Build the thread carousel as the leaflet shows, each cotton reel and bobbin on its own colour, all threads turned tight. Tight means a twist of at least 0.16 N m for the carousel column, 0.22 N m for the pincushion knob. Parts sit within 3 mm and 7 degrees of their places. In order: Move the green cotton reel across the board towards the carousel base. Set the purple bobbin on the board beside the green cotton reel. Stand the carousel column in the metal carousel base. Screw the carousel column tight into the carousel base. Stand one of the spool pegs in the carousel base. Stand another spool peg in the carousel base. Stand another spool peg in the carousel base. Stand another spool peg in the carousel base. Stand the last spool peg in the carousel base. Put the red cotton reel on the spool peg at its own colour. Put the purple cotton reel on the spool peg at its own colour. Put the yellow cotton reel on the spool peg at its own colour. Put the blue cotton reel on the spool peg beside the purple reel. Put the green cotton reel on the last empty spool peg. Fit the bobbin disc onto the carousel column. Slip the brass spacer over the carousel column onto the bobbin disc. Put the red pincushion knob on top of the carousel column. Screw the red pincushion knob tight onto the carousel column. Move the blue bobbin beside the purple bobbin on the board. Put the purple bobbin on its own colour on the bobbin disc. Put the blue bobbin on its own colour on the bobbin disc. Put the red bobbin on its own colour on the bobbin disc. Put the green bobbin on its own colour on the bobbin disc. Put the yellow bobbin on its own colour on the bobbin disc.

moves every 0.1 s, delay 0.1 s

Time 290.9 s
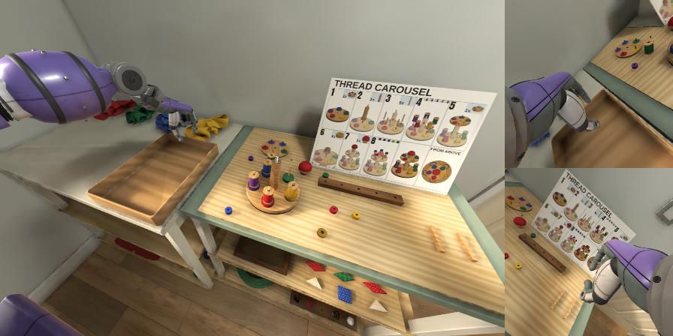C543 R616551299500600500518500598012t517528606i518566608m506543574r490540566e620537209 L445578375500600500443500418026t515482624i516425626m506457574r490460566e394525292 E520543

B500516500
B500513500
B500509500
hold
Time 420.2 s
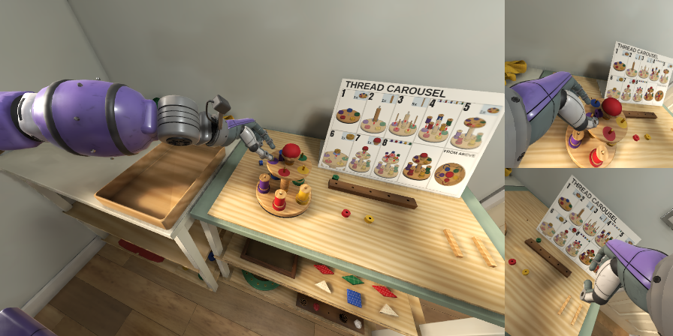C543 R616551299500600500518500598012t517528606i518566608m506543574r490540566e620536209 L511566336580558483480500402019t515477624i515430625m506456574r490460566e398530296 E520543

L497508501495502477500
L498505500497501485500
L499502501498501491500
L500501501499500496500
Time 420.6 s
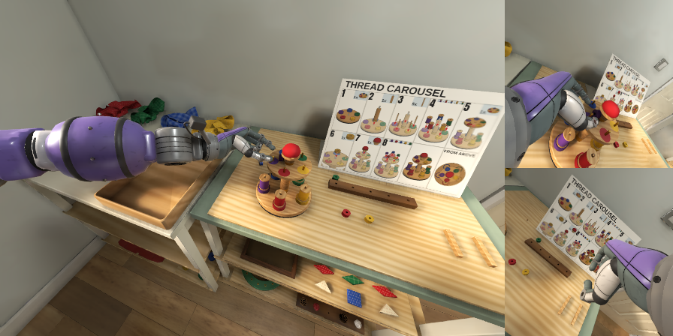C543 R616551299500600500518500598012t517528606i518566608m506543574r490540566e620536209 L511568336591536479477500403019t515477624i515430625m506456574r490460566e395539292 E520543

hold
hold
L505502499
L509505498
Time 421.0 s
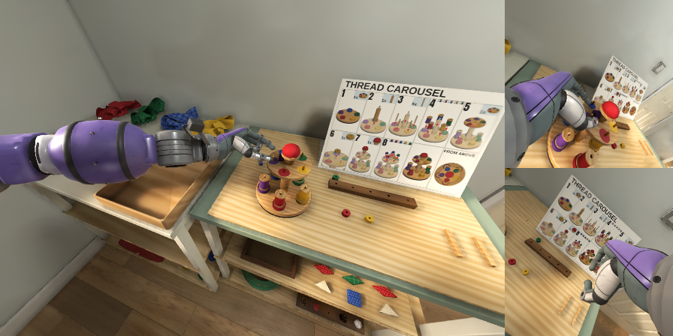C543 R616551299500600500518500598012t517528606i518566608m506543574r490540566e620536209 L512568336591535479478500403019t515477624i515430625m506456574r490460566e395540292 E520543

L512507498500499501500
L513506498
L510504498
L506503499
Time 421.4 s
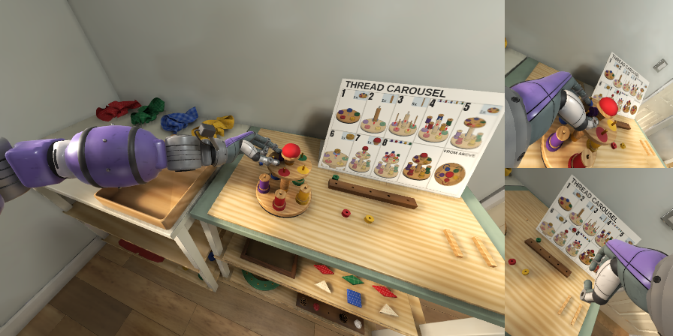C543 R616551299500600500518500598012t517528606i518566608m506543574r490540566e620536209 L516570335591536480478500402019t515477624i515430625m506456574r490460566e398544295 E520543

hold
L501500500
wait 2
Lt500498500i500502500
Lt500495500i500504500
hold
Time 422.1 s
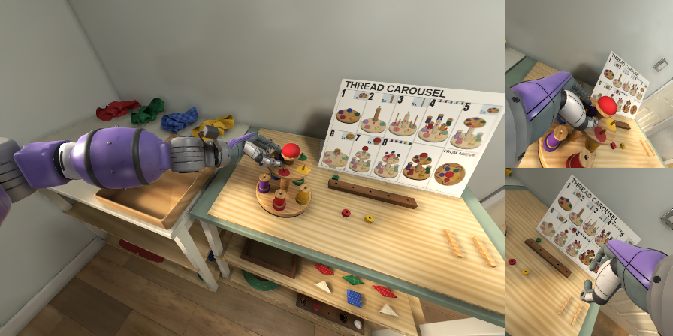C543 R616551299500600500518500598012t517528606i518566608m506543574r490540566e620536209 L517571335591536480479500402017t515476624i516430625m506456574r490460566e399545295 E520543

Lt500496500i500504500
Lt500496500i500504500
Li500504500
Lt500497500i500505500
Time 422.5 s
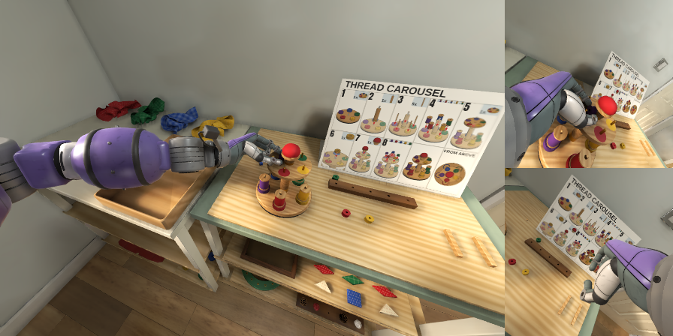C543 R616551299500600500518500598012t517528606i518566608m506543574r490540566e620536209 L517571335591536480478500402009t515470624i516435625m506456574r490460566e399545295 E520543

Lt500496500i500505500
Lt500498499i500503499
Lt501493498i501506498m500500497r500499498
Lt500494498r500500497
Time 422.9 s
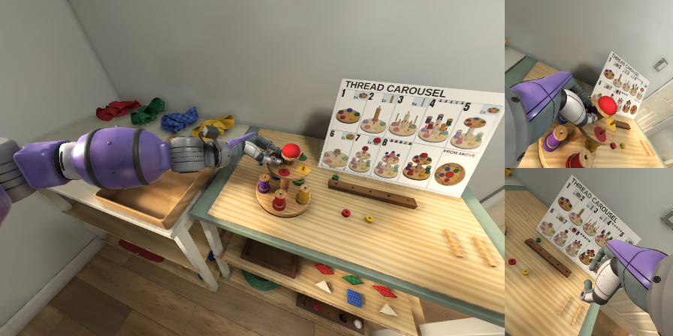C543 R616551299500600500518500598012t517528606i518566608m506543574r490540566e620536209 L517571335591536480478500402008t515470624i516437626m506456574r490460566e399545295 E520543

Lt500492498i501507498m500500497r500500497
Lm500500497r500500497
Lm500500497r500500497
Lm500500497r500500497
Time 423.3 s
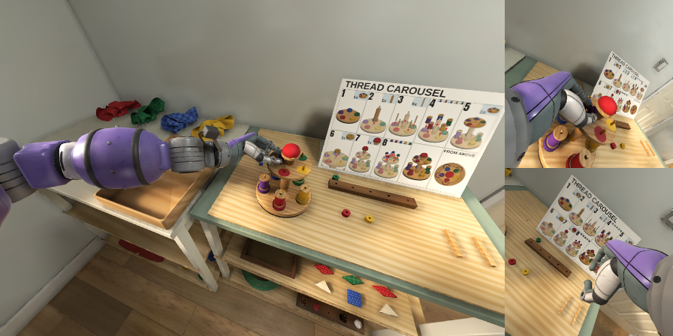C543 R616551299500600500518500598012t517528606i518566608m506543574r490540566e620536209 L517571335591536480478500402007t515469624i516438625m506456570r490460561e399545295 E520543

hold
L498500500m500500497r500499498
L496499501
L495498501
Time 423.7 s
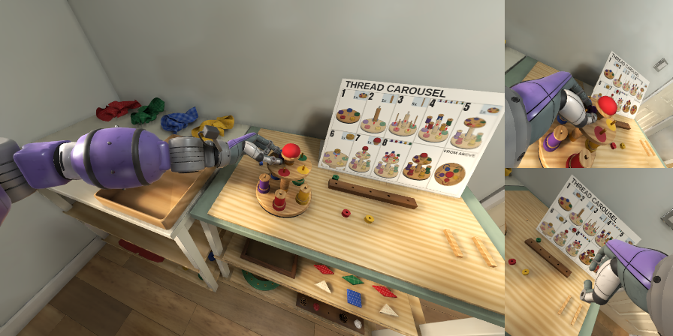C543 R616551299500600500518500598012t517528606i518566608m506543574r490540566e620536209 L516571335591536480478500402007t515469624i516438625m506456566r490459558e398544295 E520543

L495497501m500500499r500499499
L497495501
L498492501
L500489500501499502500
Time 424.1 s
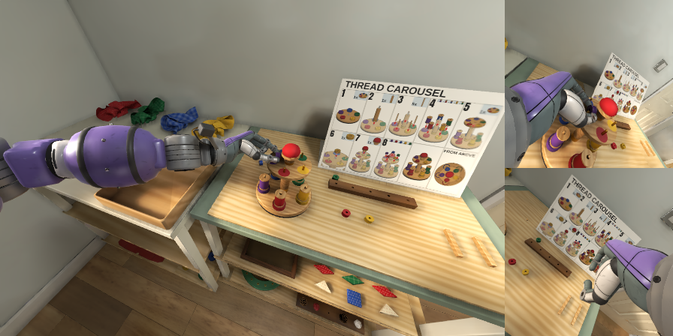C543 R616551299500600500518500598012t517528606i518566608m506543574r490540566e620536209 L515569336591536480479500402007t515469624i516438625m506456565r490458557e397542294 E520543

L500488500501499505500
L499491499501499510500e502476505
L497494498502499514500e503473505
L497495498503499518500
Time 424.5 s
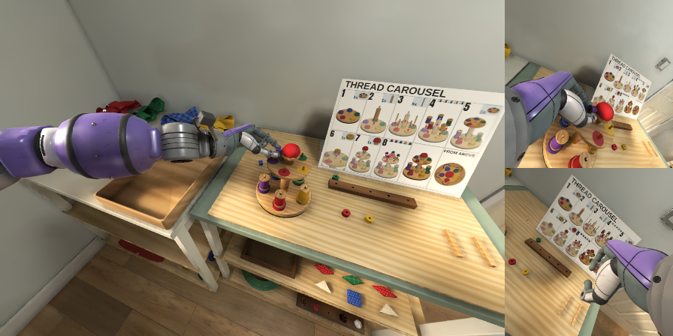C543 R616551299500600500518500598012t517528606i518566608m506543574r490540566e620536209 L514565336587545482480499402007t515468624i516438625m506456565r490458557e398534295 E520543

L499496497504499522500
L500496498504499525500
L501496498504498527500
L502495498504498529500e528469518
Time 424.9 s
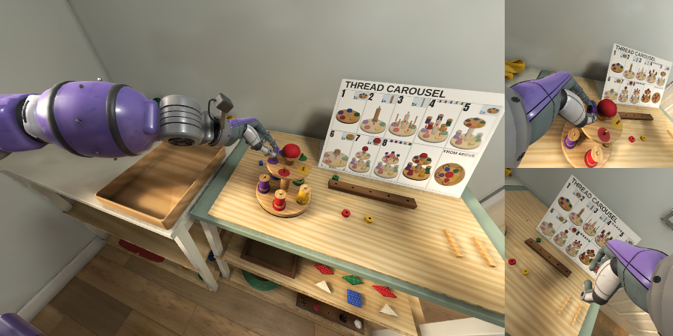C543 R616552299500600500518500598012t517528606i518566608m506543574r490540566e620536209 L513565335569571487482499402007t515468624i516438625m506456565r490458557e403525300 E520543

L504495498505498530500
L505496499505498530500
L506497499505498531500
L506499499505497529500
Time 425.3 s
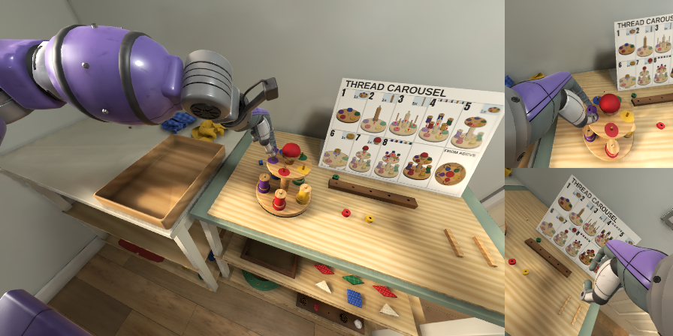C543 R616551299500600500518500598012t517528606i518566608m506543574r490540566e620536209 L513563334533594494486499401007t515468624i516438625m506456565r490458557e420511308 E520543

L507500499505497528500e553470510
L507500499504498527500
L506500499504498526500
L505502499504498524500
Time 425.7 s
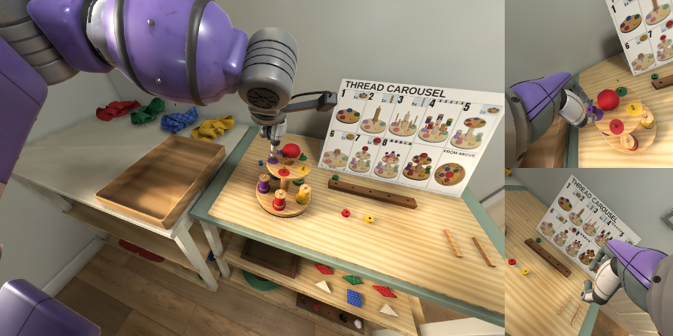C543 R616552299500600500518500598012t517528606i518566608m506543574r490540566e620536209 L514564334494600501489500401007t515468624i516438625m506456565r490458557e441501311 E520543

L505502500504499520500
L504502500503499515500
L502501499502499510500
hold
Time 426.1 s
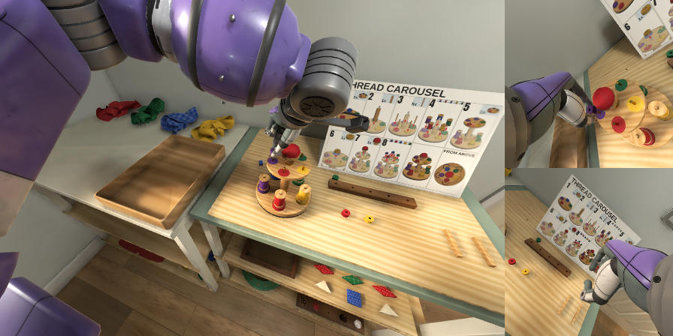C543 R616552299500600500518500598012t517528606i518566608m506543574r490540566e620536209 L514564334468595505491503400007t515468624i516438625m506456565r490458557e455499310 E520543

L500501500500500502500
hold
hold
hold
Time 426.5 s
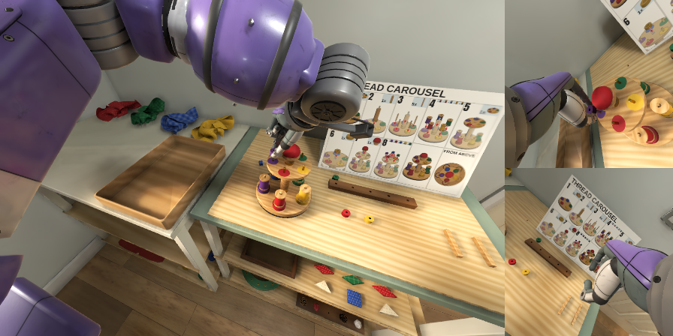C543 R616551299500600500518500598012t517528606i518566608m506543574r490540566e620536209 L514564334465594506491503400007t515468624i516438625m506456565r490458557e456499310 E520543

hold
hold
L500501501
L500503501500500501500
L500505500
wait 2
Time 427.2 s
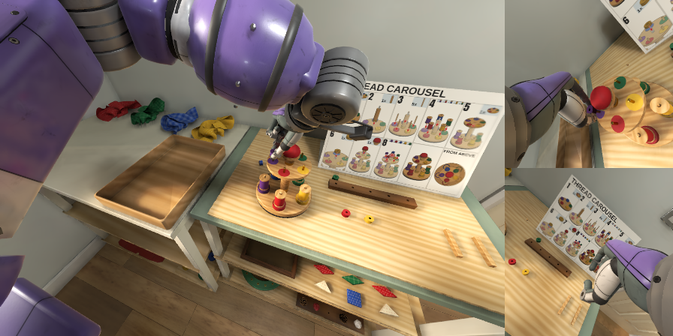C543 R616552299500600500518500598012t517528606i518566608m506543574r490540566e620536209 L514566334464593506491503400007t515468624i516438625m506456565r490458557e456500311 E520543

hold
L500501500
L499502500499500500500
L499503500
L500503500
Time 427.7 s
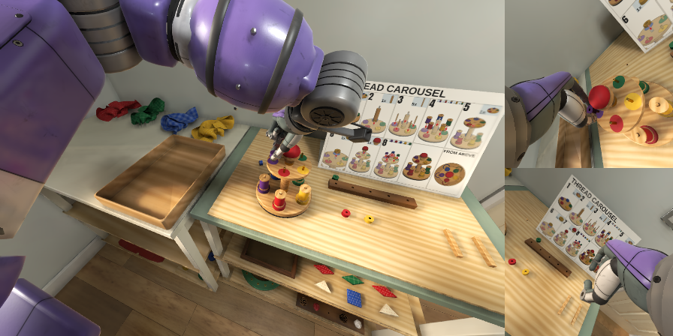C543 R616551299500600500518500598012t517528606i518566608m506543574r490540566e620536209 L514566334464593505491502400007t515468624i516438625m506456565r490458557e456500311 E520543

L500506500
L500508500e502500500
L500508500
L500506500
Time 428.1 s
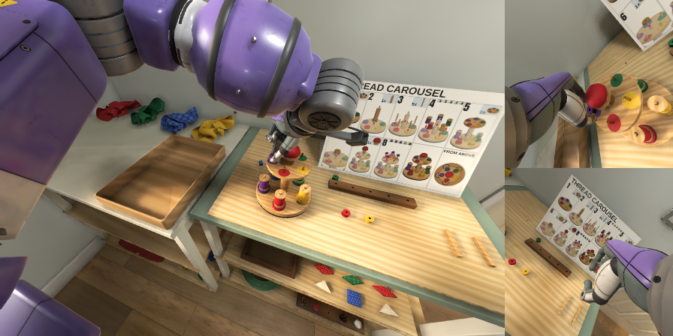C543 R616552299500600500518500598012t517528606i518566608m506543574r490540566e620536209 L514569334464593505491502400007t515468624i516438625m506456565r490458557e457501311 E520543

L500504500
Lt502494499
hold
hold
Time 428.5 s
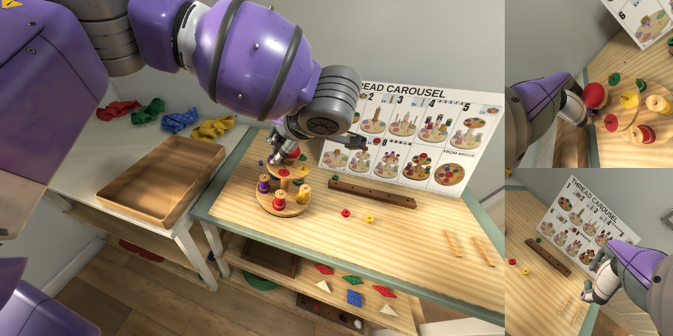C543 R616552299500600500518500598012t517528606i518566608m506543574r490540566e620536209 L514570334464593505491502400007t515468624i516438625m506456565r490458557e457501311 E520543

L500502500500499499500
L500502499500497499500
hold
hold
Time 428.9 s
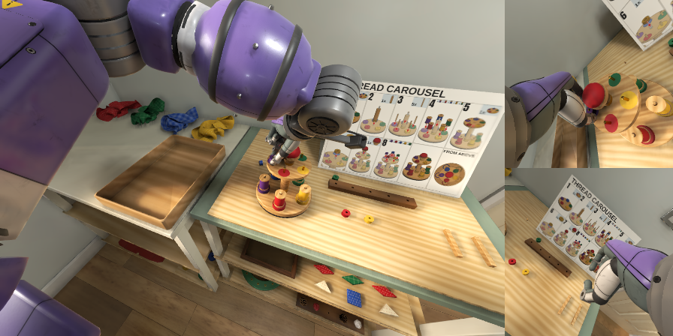C543 R616552299500600500518500598012t517528606i518566608m506543574r490540566e620536209 L514570334465594504493502400006t514468624i516437625m506456565r490458557e457501311 E520543

hold
L499501499500498501500
L500501499500497501500
L500501499
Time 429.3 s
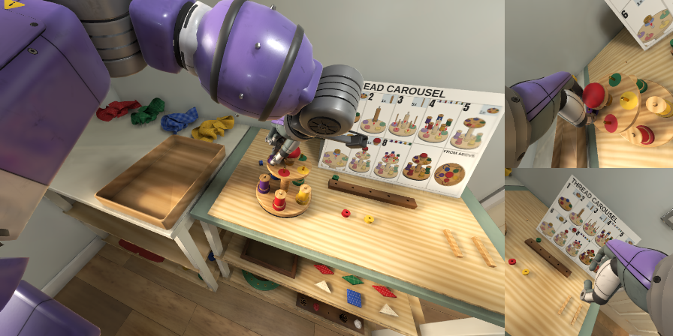C543 R616552299500600500518500598012t517528606i518566608m506543574r490540566e620536209 L514570334464593504495502400006t515468624i516437625m506456565r490458557e458501311 E520543

hold
hold
Lt501497499i500504499
Lt499500500i500501500
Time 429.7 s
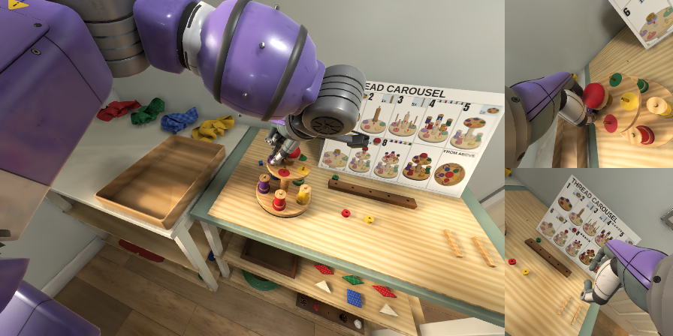C543 R616552299500600500518500598012t517528606i518566608m506543574r490540566e620536209 L514570334464593503496502400006t515468624i516437626m506456565r490458557e458501311 E520543

Lt500501500i500499500
Lt500502500i500499500
Lt500503500i500498500
Lt500504500i500498500
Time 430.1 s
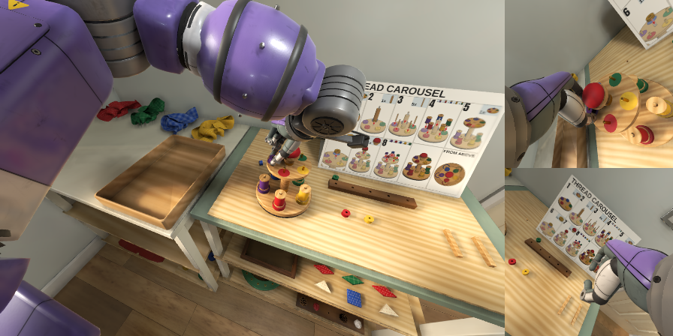C543 R616552299500600500518500598012t517528606i518566608m506543574r490540566e620536209 L514570334464593503496502400008t515468624i515435626m506456565r490458557e458501311 E520543

Lt500509500i500494499m500501503r500501503
Lt501509500i500493499m500502504r500501505
Lt501508501m500502504r500501506
Lt502506501i500499501m500500506r500501505
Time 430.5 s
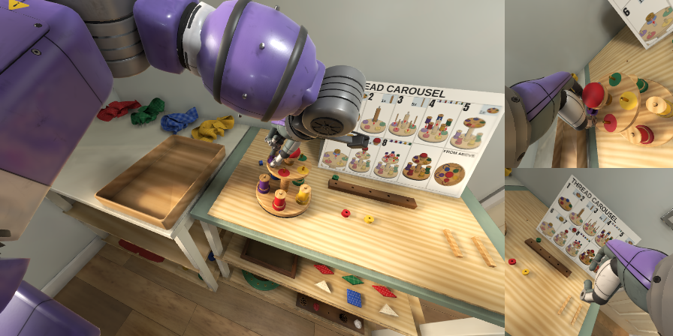C543 R616552299500600500518500598012t517528606i518566608m506543574r490540566e620536209 L514570334464593503496502400018t514476624i515429625m506457568r490459561e458501311 E520543

L500497500500499499500i500502501m500499505
L499492500500499498500r500500502
L499485504500498496500t501500500
L498477510500496494500t500497500
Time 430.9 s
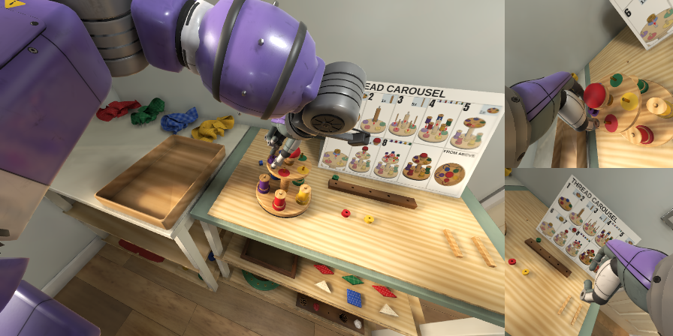C543 R616552299500600500518500598012t517528606i518566608m506543574r490540566e620536209 L514568334466594503497502400022t516481625i515429626m506457573r490460565e456500311 E520543

L495476524500495493500t499496500m500500501
L492482541500495493500e483500500
L491497551500496493500e486508503
L490512555500496492500e490515506
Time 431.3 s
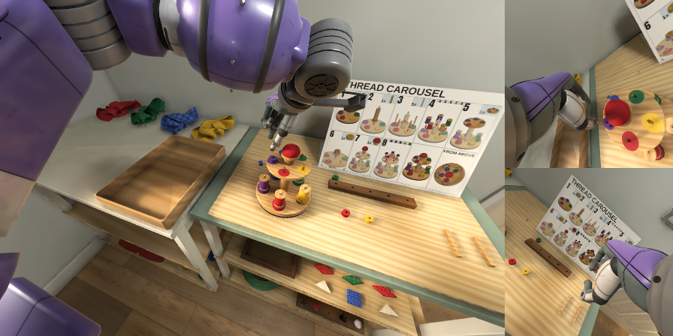C543 R616551299500600500518500598012t517528606i518566608m506543574r490540566e620536209 L512560346475597500504501400019t515477625i515430626m506457574r490459566e450500311 E520543

L491528548500496492500
L493542539501495492500
L495551527501495492500
L497553516502495492500
